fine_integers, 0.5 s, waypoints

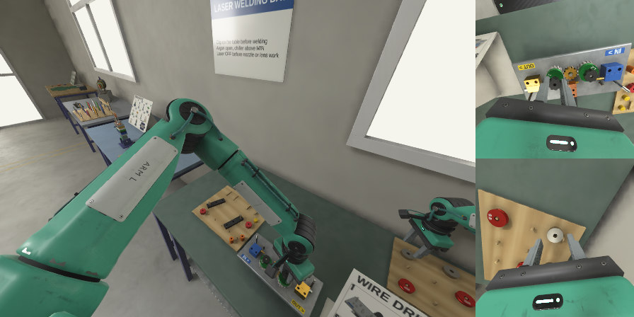R 650 -513 65, 0 1 -100, 100 5 0, 51. L 421 -60 99, -1 0 -100, 74 68 -1, 22. Base. Camera 142 20 689, 81 22 -55, 26 -96 0
65012,-51285,6469,-21671,-22670,-74,5119,42068,-5950,9861,-12592,-28700,47,2241,0,0,0

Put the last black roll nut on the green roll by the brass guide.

64994,-51295,6474,-21668,-22670,-78,5119,41992,-5911,9051,-12596,-28706,57,1342,4,16,0
